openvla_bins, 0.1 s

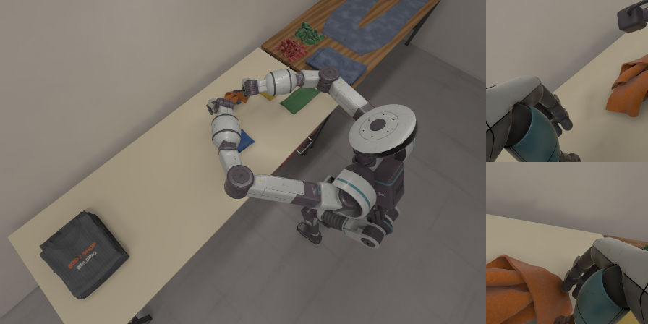R 19 -466 1681, -3 33 94, -4 -94 33, 38, tips 21 29 153, 30 87 154, 6 87 154. L -163 -292 1523, -5 41 91, 61 74 -30, 38, tips 21 -29 153, 29 -87 154, 6 -88 155. Base. Camera 2178, 2 -43 -90

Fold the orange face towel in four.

128 128 128 128 128 128 82 128 128 128 128 128 128 128 128 128 128 128 128 128 128 128 82 128 128 128 128 128 128 128 128 128 128 128 128
